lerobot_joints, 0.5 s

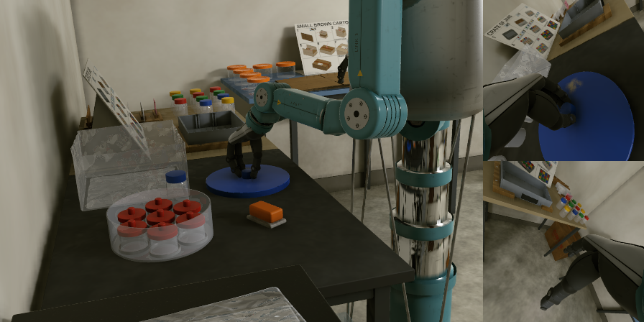R joints -22 44 23 112 49 -59 0, 356 -466 941, 0 0 -100, 100 0 0, 96, tips 15 -12 123, 21 106 124, 4 106 125. L joints -8 13 -17 109 -2 -59 17, 375 182 829, -1 0 -100, -100 9 1, 21, tips 15 -26 124, 24 -62 125, 6 -62 125. Torso joints 425. Base. Camera -342 1220 1262, 55 -78 -31, -83 -56 -6
{"right_j1.pos": -22.4, "right_j2.pos": 44.3, "right_j3.pos": 23.2, "right_j4.pos": 111.9, "right_j5.pos": 48.8, "right_j6.pos": -59.1, "right_j7.pos": 0.0, "right_grip.pos": 100, "right_thumb_x.pos": 15.0, "right_thumb_y.pos": -12.0, "right_thumb_z.pos": 123.1, "right_index_x.pos": 21.2, "right_index_y.pos": 105.6, "right_index_z.pos": 124.3, "right_middle_x.pos": 4.0, "right_middle_y.pos": 106.3, "right_middle_z.pos": 125.3, "left_j1.pos": -8.0, "left_j2.pos": 12.9, "left_j3.pos": -17.2, "left_j4.pos": 109.2, "left_j5.pos": -1.6, "left_j6.pos": -59.4, "left_j7.pos": 17.4, "left_grip.pos": 21, "left_thumb_x.pos": 15.3, "left_thumb_y.pos": -26.5, "left_thumb_z.pos": 124.4, "left_index_x.pos": 24.0, "left_index_y.pos": -62.2, "left_index_z.pos": 125.3, "left_middle_x.pos": 6.1, "left_middle_y.pos": -61.8, "left_middle_z.pos": 125.2, "t1.pos": 425.0, "forward.pos": 0.0, "left.pos": 0.0, "turn_left.pos": 0.0}

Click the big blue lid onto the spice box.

{"right_j1.pos": -22.4, "right_j2.pos": 44.3, "right_j3.pos": 23.2, "right_j4.pos": 112.0, "right_j5.pos": 48.7, "right_j6.pos": -59.2, "right_j7.pos": 0.1, "right_grip.pos": 100, "right_thumb_x.pos": 15.0, "right_thumb_y.pos": -12.0, "right_thumb_z.pos": 123.1, "right_index_x.pos": 21.2, "right_index_y.pos": 105.6, "right_index_z.pos": 124.3, "right_middle_x.pos": 4.0, "right_middle_y.pos": 106.3, "right_middle_z.pos": 125.3, "left_j1.pos": -10.6, "left_j2.pos": 19.2, "left_j3.pos": -14.2, "left_j4.pos": 119.8, "left_j5.pos": 6.1, "left_j6.pos": -64.9, "left_j7.pos": 14.6, "left_grip.pos": 5, "left_thumb_x.pos": 17.3, "left_thumb_y.pos": -47.4, "left_thumb_z.pos": 118.0, "left_index_x.pos": 22.1, "left_index_y.pos": -51.8, "left_index_z.pos": 122.4, "left_middle_x.pos": 6.1, "left_middle_y.pos": -52.4, "left_middle_z.pos": 121.2, "t1.pos": 425.0, "forward.pos": 0.0, "left.pos": 0.0, "turn_left.pos": 0.0}
